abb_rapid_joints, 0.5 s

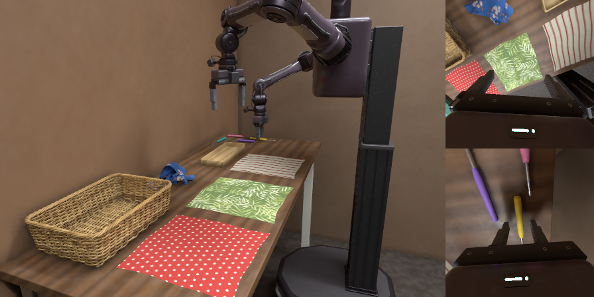R joints 62 65 -88 86 -66 -10 116, 441 -390 28, -1 0 -100, -13 -99 0, 45. L joints 137 60 -127 121 -84 21 110, 404 280 313, 0 0 -100, -57 -82 0, 110. Torso joints 778. Base. Camera 49 1356 489, 32 -90 -29, -95 -33 -3
T_ROB_R: MoveAbsJ [61.8,64.6,-87.9,85.8,-65.7,-9.7,116.3], vmax, fine, tool0;
T_ROB_R: g_MoveTo 45.2;
T_ROB_L: MoveAbsJ [137.2,59.9,-126.7,120.6,-83.9,21.5,109.6], vmax, fine, tool0;
T_ROB_L: g_MoveTo 110.0;
Set_torso [778.2];
Set_base [0.0,0.0,0.0];

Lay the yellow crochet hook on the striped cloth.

T_ROB_R: MoveAbsJ [62.4,63.9,-90.9,85.0,-63.3,-9.5,115.5], vmax, fine, tool0;
T_ROB_R: g_MoveTo 41.3;
